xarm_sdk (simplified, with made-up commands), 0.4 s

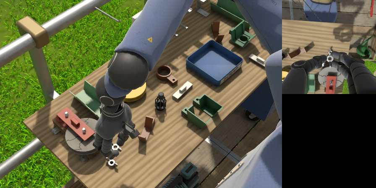R 453 188 135, 1 1 -100, -7 100 1, 11, tips 0 -18 176, 15 16 178, -15 15 178. Camera 2 492 1066, 46 -41 -79, -67 -75 0
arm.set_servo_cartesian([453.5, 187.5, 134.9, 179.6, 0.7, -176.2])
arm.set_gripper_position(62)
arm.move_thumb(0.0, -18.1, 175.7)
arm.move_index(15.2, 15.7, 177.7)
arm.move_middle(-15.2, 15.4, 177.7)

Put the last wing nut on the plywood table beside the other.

arm.set_servo_cartesian([407.0, 182.2, 60.6, 179.7, -0.1, -176.2])
arm.set_gripper_position(0)
arm.move_thumb(0.0, -11.0, 173.3)
arm.move_index(15.2, 10.1, 175.8)
arm.move_middle(-15.2, 9.3, 175.7)
